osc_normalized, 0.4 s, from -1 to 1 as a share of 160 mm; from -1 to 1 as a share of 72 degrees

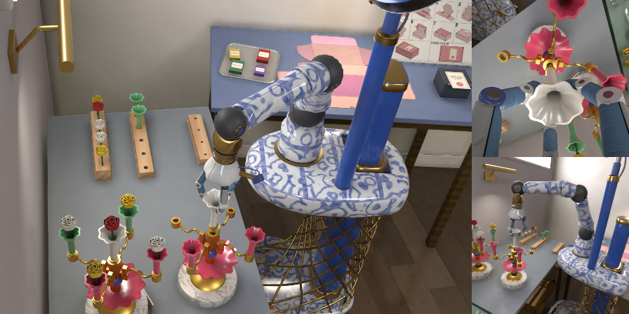R 350 416 341, 4 3 -100, 77 64 5, 32, tips 0 -21 146, 22 14 146, -21 12 146. Base. Camera 465 1489 1489, -10 -73 -68, -99 5 10

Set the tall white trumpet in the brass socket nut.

[-0.001, -0.003, -0.112, 0.000, 0.000, 0.000, 0.75, 0.000, 0.000, 0.000, 0.000, 0.000, 0.000, 0.000, 0.000, 0.000, 0.000, 0.000, 0.000]
